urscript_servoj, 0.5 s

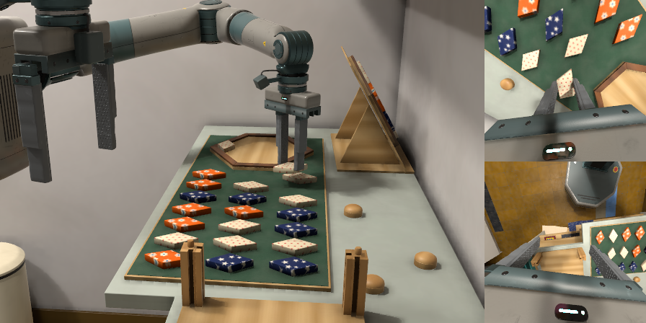R joints 120 46 -92 118 -62 98 -107, 475 -217 263, 0 0 -100, 0 100 0, 128. L joints 105 61 -107 103 -84 84 -76, 580 408 67, 1 0 -100, -89 45 -1, 40. Torso joints 589. Base. Camera 940 -812 500, -35 88 -32, 93 37 0
servoj([2.0928, 0.8093, -1.5990, 2.0588, -1.0854, 1.7053, -1.8633]) # right
rq_move(0) # right
servoj([1.8315, 1.0718, -1.8661, 1.8012, -1.4718, 1.4712, -1.3309]) # left
rq_move(176) # left
set_torso([0.589])
set_base([0.000, 0.000, 0.0000])

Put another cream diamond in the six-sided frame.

servoj([2.0952, 0.8077, -1.5980, 2.0545, -1.0833, 1.7084, -1.8651]) # right
servoj([1.8955, 1.3389, -1.8826, 1.9263, -1.4982, 1.5526, -1.0265]) # left
rq_move(254) # left
set_torso([0.587])
